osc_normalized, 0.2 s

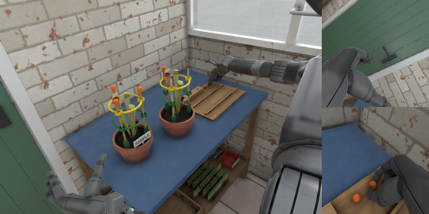R 572 -654 29, 37 14 -92, 37 -93 1, 12, tips 15 28 124, 15 66 126, 6 44 74, -10 40 66, -21 39 59. L 447 305 305, 81 -57 8, -58 -81 10, 96, tips 15 12 123, 21 -106 124, 4 -106 125, -13 -107 122, -28 -104 102. Base. Camera 73 434 679, 53 -63 -56, -80 -59 -9

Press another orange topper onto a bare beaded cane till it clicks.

[0.000, 0.000, 0.000, 0.000, 0.000, 0.000, 0.89, 0.000, 0.013, 0.000, 0.000, -0.024, -0.003, 0.000, 0.000, 0.000, 0.000, 0.000, 0.000, 0.000, 0.000, 0.000, 0.000, 0.000, 0.000, 0.000, 0.000, 0.000, -1.00, 0.000, 0.000, 0.000, 0.000, 0.000, 0.000, 0.000, 0.000, 0.000, 0.000, 0.000, 0.000, 0.000, 0.000, 0.000, 0.000, 0.000, 0.000]
